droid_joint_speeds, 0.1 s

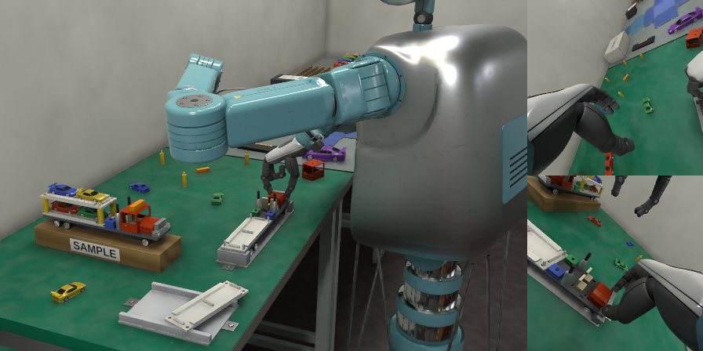R joints 62 2 -86 114 19 -99 78, 359 103 53, 0 4 -100, 94 34 1, 15, tips 15 27 124, 15 67 125, 6 45 63. L joints 80 72 -68 126 72 -62 25, 467 252 169, 0 0 -100, -87 50 0, 63, tips 15 -8 125, 24 -86 125, 6 -86 125. Torso joints 265. Base. Camera -450 1117 589, 60 -71 -36, -76 -65 1

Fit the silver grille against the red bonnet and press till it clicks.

[0.00, 0.00, 0.00, 0.00, 0.00, 0.00, 0.00, 1.00, 0.000, 0.000, 0.000, 0.000, 0.000, 0.000, 0.000, 0.000, 0.000, 0.00, 0.00, 0.00, 0.00, 0.00, 0.00, 0.00, 0.34, 0.000, 0.000, 0.000, 0.000, 0.000, 0.000, 0.000, 0.000, 0.000, 0.000, 0.000, 0.000, 0.00]
